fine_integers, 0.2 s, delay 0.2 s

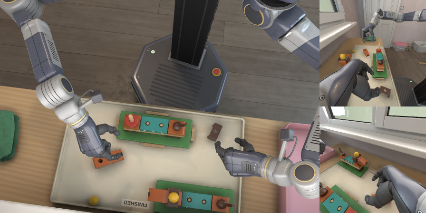R 544 -60 182, -23 48 -84, 91 41 -2, 30, tips 15 15 124, 15 78 126, 6 44 74, -10 40 66, -22 39 60. L 435 241 191, -51 -30 -80, -50 87 0, 25, tips 15 -19 124, 15 -75 126, 6 -43 74, -10 -40 66, -21 -39 60. Base. Camera 645 103 1053, -27 -9 -96, -33 94 0
54376,-5999,18179,-14394,-22014,-3994,3031,1509,1547,12421,1504,7798,12567,639,4357,7442,-979,3996,6592,-2159,3913,5956,43481,24081,19105,6470,-24341,2193,2491,1478,-1892,12419,1509,-7462,12564,583,-4305,7376,-984,-4015,6597,-2116,-3876,5978,0,0,0

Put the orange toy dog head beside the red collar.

59050,-11020,12268,-12031,-22934,-3508,3054,1531,1525,12482,1505,7817,12569,638,4349,7442,-980,3997,6603,-2137,3925,5967,43489,24098,19069,6465,-24336,2193,2501,1484,-1902,12421,1499,-7421,12559,575,-4325,7408,-988,-4016,6566,-2088,-3869,5985,-6,3,-1
